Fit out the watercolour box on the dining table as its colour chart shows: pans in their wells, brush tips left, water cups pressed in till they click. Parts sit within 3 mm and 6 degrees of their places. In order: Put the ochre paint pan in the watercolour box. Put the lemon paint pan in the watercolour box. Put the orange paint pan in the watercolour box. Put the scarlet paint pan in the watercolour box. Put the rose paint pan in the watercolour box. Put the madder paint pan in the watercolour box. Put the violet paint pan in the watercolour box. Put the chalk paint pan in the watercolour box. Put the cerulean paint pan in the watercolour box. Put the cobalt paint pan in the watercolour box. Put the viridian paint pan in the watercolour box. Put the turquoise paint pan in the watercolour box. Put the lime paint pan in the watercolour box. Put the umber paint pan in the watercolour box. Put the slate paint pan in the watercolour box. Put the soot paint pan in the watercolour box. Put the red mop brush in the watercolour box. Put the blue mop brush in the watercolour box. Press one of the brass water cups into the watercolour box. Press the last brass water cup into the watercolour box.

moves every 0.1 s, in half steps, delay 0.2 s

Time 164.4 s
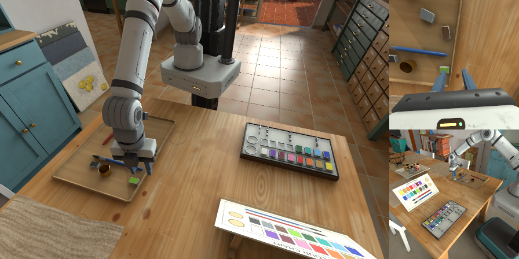C544 R455632337500600500599500487039e473521410

R488530495500512500500
R496520499500504500500
R500510500
hold
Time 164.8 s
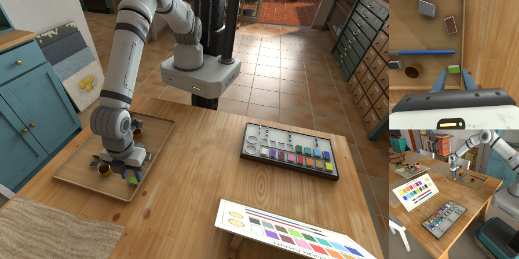C544 R451637336500600500597500477039e470525408

hold
hold
R501510499
R501516499
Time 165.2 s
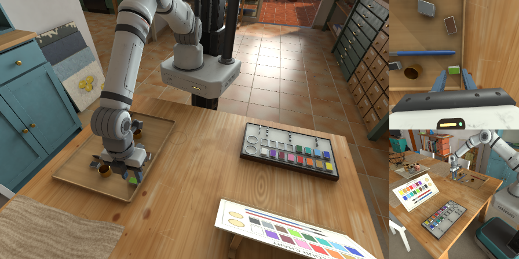C544 R451638336500600500597500477039e470525408

R500518497
R499516499
R499512499
R501510499
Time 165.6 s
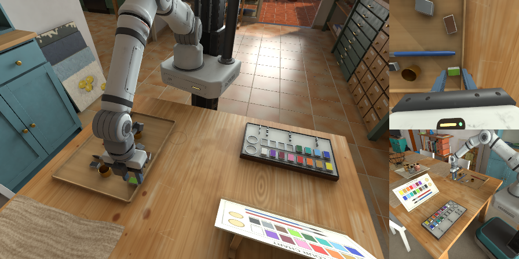C544 R451640336500600500597500477039e470526407

R501506499
hold
hold
R499502499
R494502500
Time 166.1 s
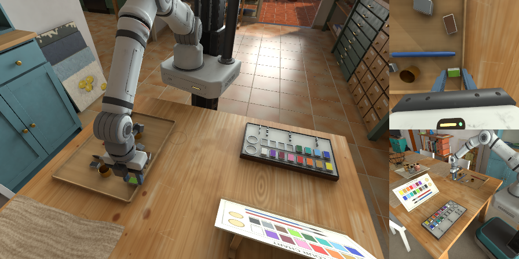C544 R451641336500600500597500477039e470527407

R486502501
R479504503
R482504502
R487504502
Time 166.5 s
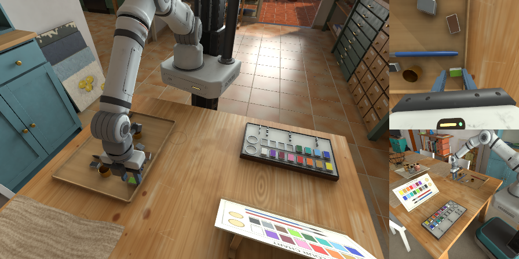C544 R448641337500600500597500477039e469527408

hold
R500504497
R503506497
R501508499
